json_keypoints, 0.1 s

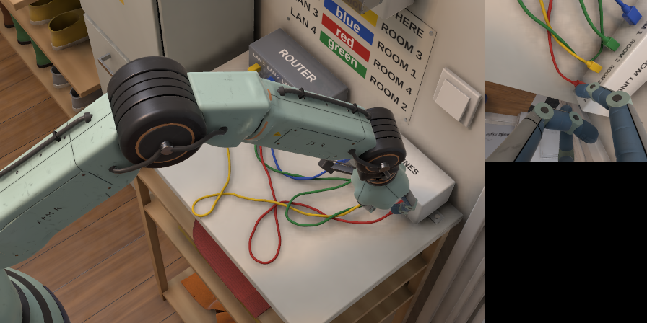R 650 -66 95, 27 6 -96, 94 22 27, 33, tips 0 28 103, 19 11 146, -19 11 147. Base. Camera 156 -559 1149, 24 53 -82, 91 -42 0
{"arm": {"points": [618.2, -73.9, 210.7, 625.4, -72.0, 88.1, 674.8, -60.6, 102.5], "thumb": [0.0, 28.2, 102.6], "index": [19.3, 11.5, 146.4], "middle": [-19.2, 11.3, 146.7]}, "base": [0.0, 0.0, 0.000]}

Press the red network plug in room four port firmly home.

{"arm": {"points": [619.5, -73.7, 209.2, 626.0, -71.7, 86.5, 675.6, -60.2, 100.7], "thumb": [0.0, 28.3, 102.3], "index": [19.5, 11.5, 146.3], "middle": [-19.3, 11.3, 146.6]}}
